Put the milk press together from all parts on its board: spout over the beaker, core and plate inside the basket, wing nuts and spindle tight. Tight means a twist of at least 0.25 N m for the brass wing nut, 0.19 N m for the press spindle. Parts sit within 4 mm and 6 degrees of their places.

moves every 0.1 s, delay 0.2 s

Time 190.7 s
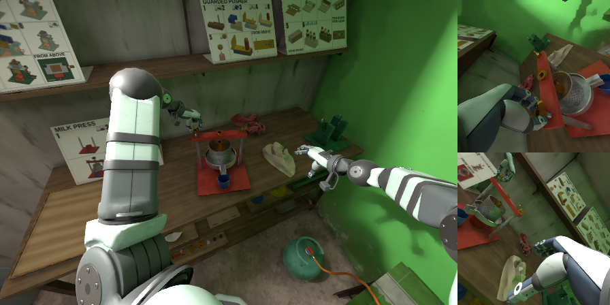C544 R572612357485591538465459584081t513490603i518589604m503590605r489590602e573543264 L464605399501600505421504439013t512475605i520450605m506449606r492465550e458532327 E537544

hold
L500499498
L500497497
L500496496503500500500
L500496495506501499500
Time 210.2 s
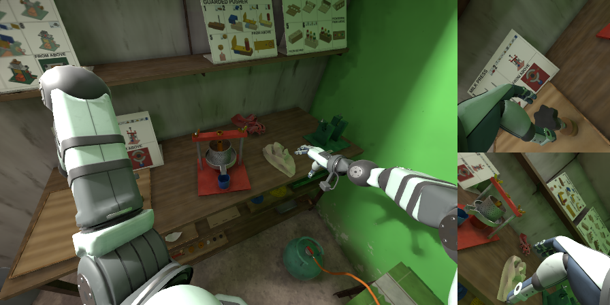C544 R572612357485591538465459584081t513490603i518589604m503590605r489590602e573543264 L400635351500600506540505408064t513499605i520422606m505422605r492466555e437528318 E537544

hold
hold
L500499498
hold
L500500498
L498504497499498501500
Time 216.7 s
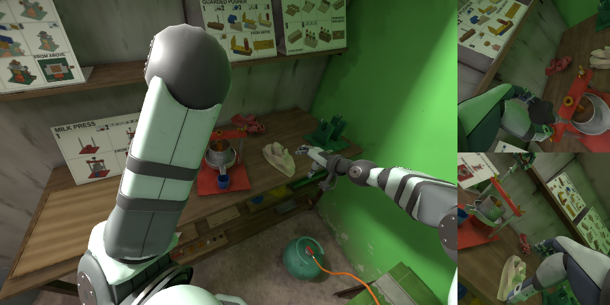C544 R572612357485591538465459584081t513490603i518589604m503590605r489590602e572543264 L484573396499600505486504401046t513492605i520433605m506433605r492464547e489514301 E537544

L510503507501502499500
L504508501e505509508
L500509498
L500507498
L500504499
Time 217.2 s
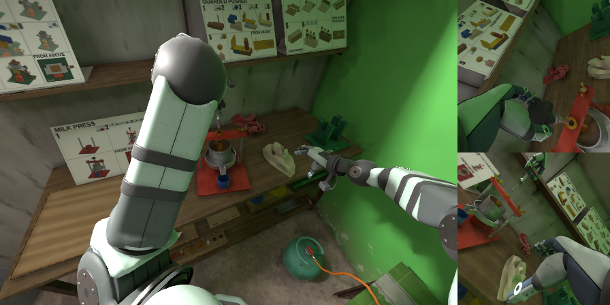C544 R572612357485591538465459584081t513490603i518589604m503590605r489590602e572543264 L490574400500600505482505402046t513492605i520433605m506433605r492464547e490517305 E537544

hold
L500500498
hold
hold
hold
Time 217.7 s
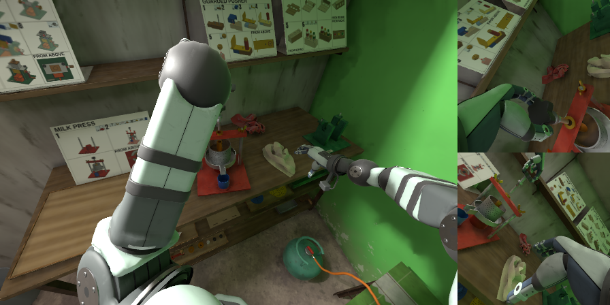C544 R572612357485591538465459584081t513490603i518589604m503590605r489590602e572543264 L490576400500600505482505402046t513492605i520433605m506433605r492464547e490518305 E537544

L499499500498500500500
L498500503496500499500
L498502505495500498500
L498502504496500498500
L499500502497500499500
hold
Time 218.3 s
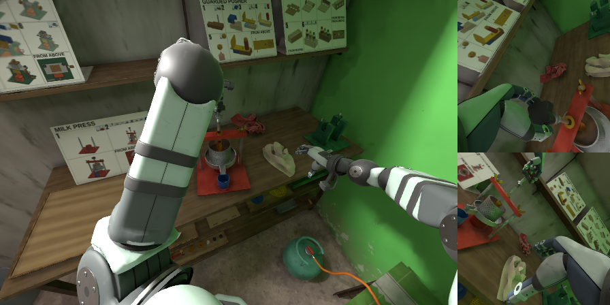C544 R572612357485591538465459584081t513490603i518589604m503590605r489590602e572543264 L489577403502600499482499402046t513492605i520433605m506433605r492464547e486519309 E537544

L501498497
hold
hold
hold
hold
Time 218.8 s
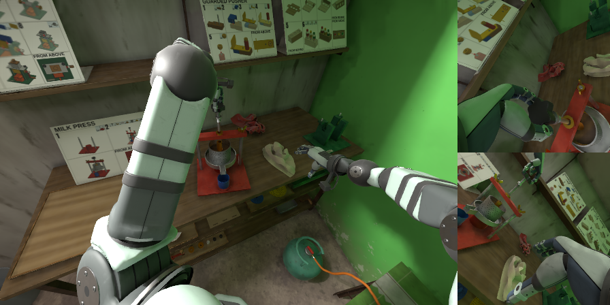C544 R572612357485591538465459584081t513490603i518589604m503590605r489590602e572543264 L489577403502600498482498402046t513492605i520433605m506433605r492464547e485519310 E537544

hold
L500502499
L501504499
L501506499
L501505498
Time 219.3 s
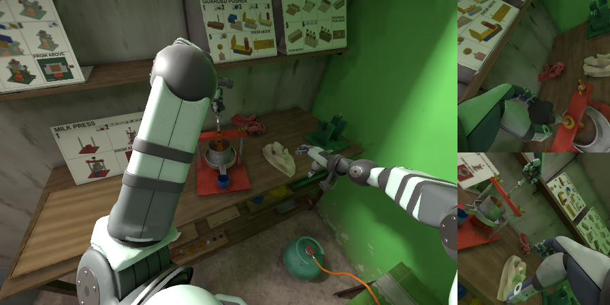C544 R572612357485591538465459584081t513490603i518589604m503590605r489590602e572543264 L489579403502600498482498402046t513492605i520433605m506433605r492464547e486520311 E537544

L500503498
hold
hold
hold
L500503498
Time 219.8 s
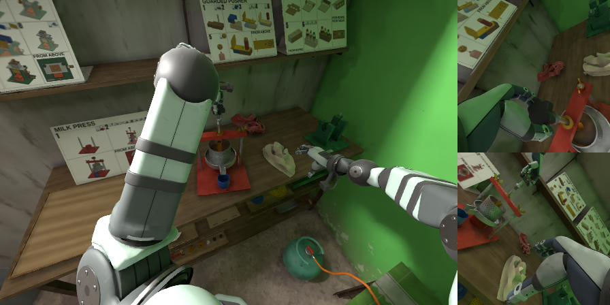C544 R572612357485591538465459584081t513490603i518589604m503590605r489590602e572543264 L489581403502600498482498402046t513492605i520433605m506433605r492464547e486520311 E537544

L500507498
L501511498
L501513499
L500515499
L500514499
L500511498
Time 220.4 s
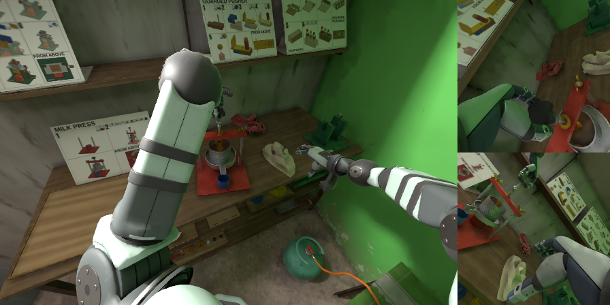C544 R572612357485591538465459584081t513490603i518589604m503590605r489590602e572543264 L489587404502600498482498402046t513492605i520433605m506433605r492464547e487522313 E537544

L500507498
L500503498
L501501498i500509499m499509499r500499500
L500500499t501480498i500507499m499506500
hold
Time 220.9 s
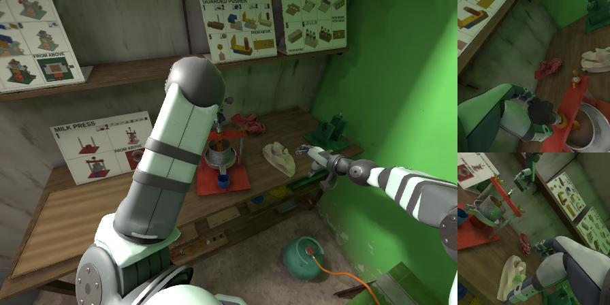C544 R572612357485591538465459584081t513490603i518589604m503590605r489590602e572543264 L489591404502600498482498402046t513493604i520435605m506434605r492464547e488524314 E537544

hold
L500501500t501490499i500504499m500503499
Lt499500500i500501500m500500499
Lt500501500i500499500m500499500
hold
Lt500499500i500498500m500498500
Lt500499500i500498500m500498500
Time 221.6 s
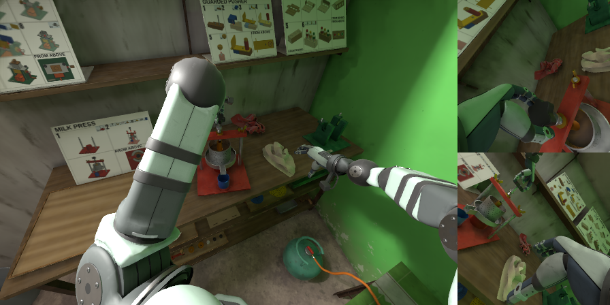C544 R572612357485591538465459584081t513490603i518589604m503590605r489590602e572543264 L489591404502600498482498402050t513497604i520434605m505434605r492463547e488524314 E537544

Lt500503500i500494500m500495500
Lt500507500i500489500m500490500r500501504
Lt500508500i500490500m500490500
Lt500503500r500501504
Lt500498500r500501504
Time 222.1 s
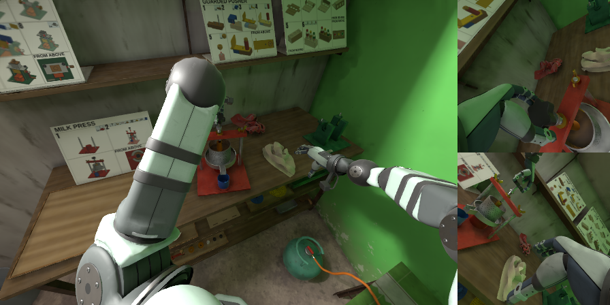C544 R572612357485591538465459584081t513490603i518589604m503590605r489590602e572543264 L489592404502600498482498402069t513504604i520423605m505423605r492464550e488524314 E537544

Lt500496500r500501504
Lr500501503
Lr500501502
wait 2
L501501498501500500500
L501504499503500501500
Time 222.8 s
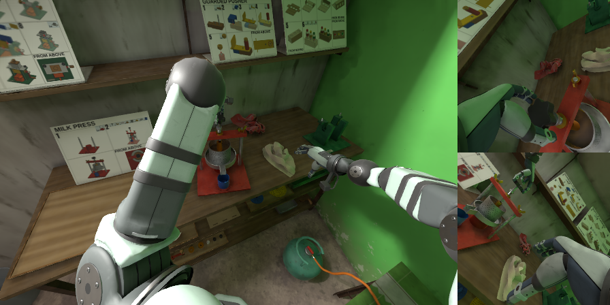C544 R572612357485591538465459584081t513490603i518589604m503590605r489590602e572543264 L489592404502600498482498402066t513500604i520422605m505421605r492466555e488524314 E537544

L497504502
L492502507501498501500
L486501515500497500500
L485500523500497500500
L494499530501497500500t499495501
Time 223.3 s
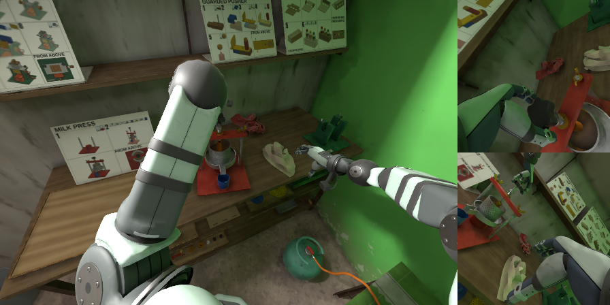C544 R572611357485591538465459584081t513490603i518589604m503590605r489590602e572543265 L486593408501600500484500401070t513504604i520422605m505421605r492466555e487526317 E537544

L508499531501497500500t501494501
L522500521500497500500
L531500508500497500500t504495501
L533499491501497500500t506497501
L528499478501497500500
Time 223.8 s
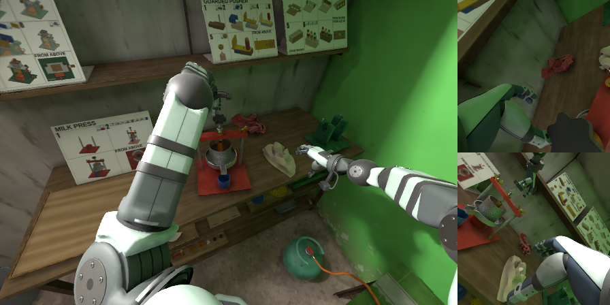C544 R572612357485591538465459584081t513490603i518589604m503590605r489590602e573543263 L489593419501600500489500401064t508498604i520422605m505421605r492466555e484534324 E537544

L514500468500497500500t506505500
L498500466501497500500t503507499
L482500472501497500500t500508499e512489484
L472500482500497500500t498507499
L468501498499497500500t495505499
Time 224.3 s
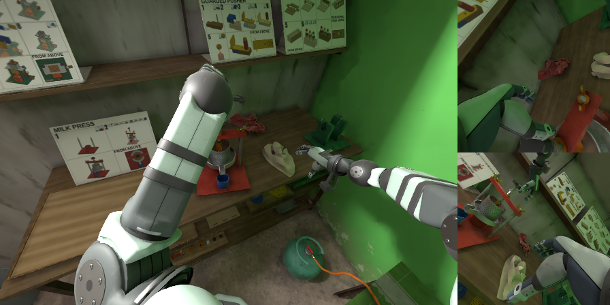C544 R571611357485591538465459584081t513490603i518589604m503590605r489590602e571542264 L494594408501600501494501400064t519498605i520422605m505421605r492466555e493527314 E537544

L470500511500498500500t494502499
L478499523500498500500t493498500
L491499530500497500500t494495501
L508500529500497500500t498495501
L521500523500497500500t501494501
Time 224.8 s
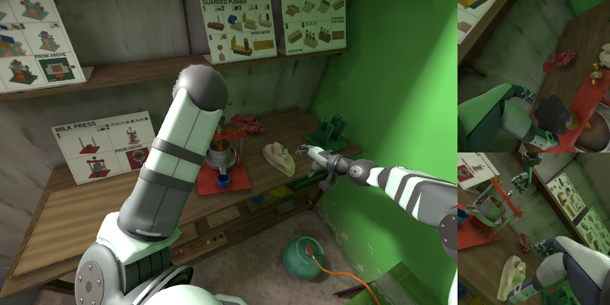C544 R572611357485591538465459584081t513490603i518589604m503590605r489590602e573543265 L483594414501600500500500400071t509505603i520422605m505421605r492466555e487530321 E537544

L530499509t504494501
L532500494501498499500t507496501
L527500479501497500500t508500501
L517502468500497500500t508505500
L500501466500497500500t504509499
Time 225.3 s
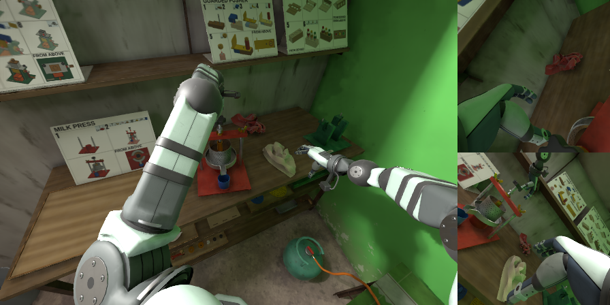C544 R572612356485591538465459584081t513490603i518589604m503590605r489590602e573542263 L493594418501600500503500400058t509492605i520422605m505421605r492466555e490533320 E537544

L485500470501497500500t500509499
L472500482501497500500t497508499
L467500495500497500500t495506499
L470500510499497500500t494502499
L477500522500497500500t494498500
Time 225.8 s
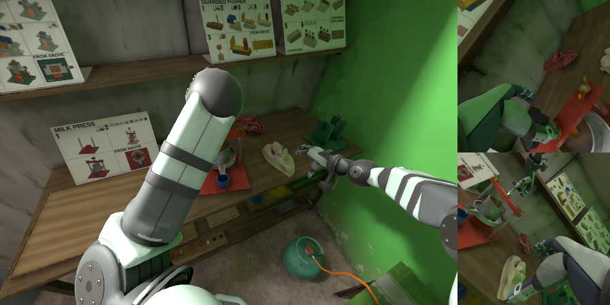C544 R571611357485591538465459584081t513490603i518589604m503590605r489590602e572542265 L488595406501600501509501400069t518504604i520422605m505421605r492466555e493527314 E537544

L491499530500498500500t496496500
L506499530500498500500t499495501
L521499522500497500500t502496501
L530500510501497500500t504496501
L533500495501497500500t507498501
